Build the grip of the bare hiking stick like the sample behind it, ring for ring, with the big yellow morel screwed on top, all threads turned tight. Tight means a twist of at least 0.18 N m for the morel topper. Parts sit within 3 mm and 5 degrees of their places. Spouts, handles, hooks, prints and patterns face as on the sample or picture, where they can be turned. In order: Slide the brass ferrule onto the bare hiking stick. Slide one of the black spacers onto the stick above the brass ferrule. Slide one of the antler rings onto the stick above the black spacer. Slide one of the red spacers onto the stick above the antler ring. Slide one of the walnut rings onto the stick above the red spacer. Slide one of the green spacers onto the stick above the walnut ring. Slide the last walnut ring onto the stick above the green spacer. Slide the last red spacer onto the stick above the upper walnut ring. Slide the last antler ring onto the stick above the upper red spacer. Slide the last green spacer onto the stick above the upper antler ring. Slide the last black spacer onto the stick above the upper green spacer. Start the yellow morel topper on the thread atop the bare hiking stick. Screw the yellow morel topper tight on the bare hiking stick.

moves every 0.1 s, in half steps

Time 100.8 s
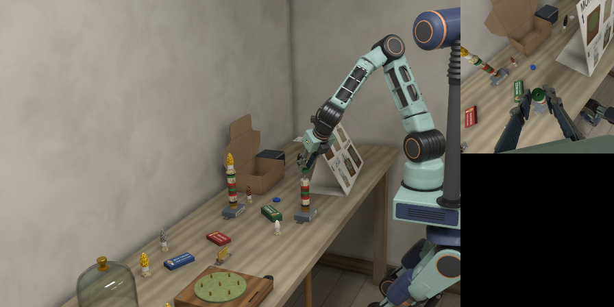C519 R557670715474581553590500544030e635571727

R500508500
hold
hold
R500516500
R500532500
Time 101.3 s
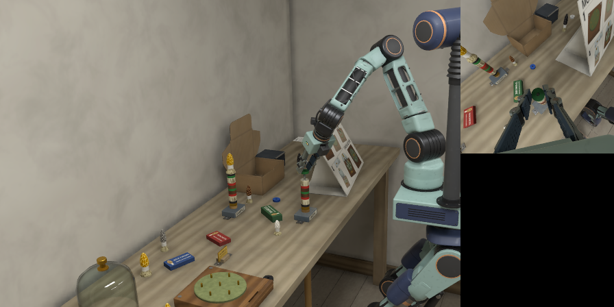C519 R557672715474581553590500544030e633571727

R498534499
R501524498500500500513e482512508
R501516498
hold
R500500500
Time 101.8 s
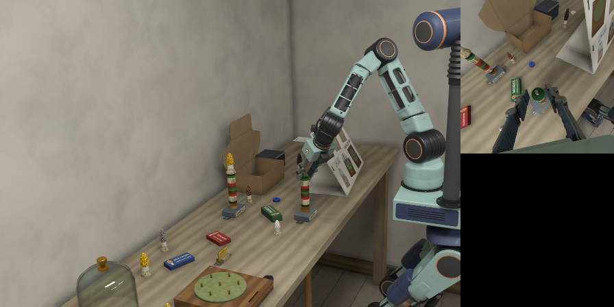C519 R557678715474581553590500544043e629574728

hold
hold
hold
R503484490
R505466475500498500503
R502454451500490500500
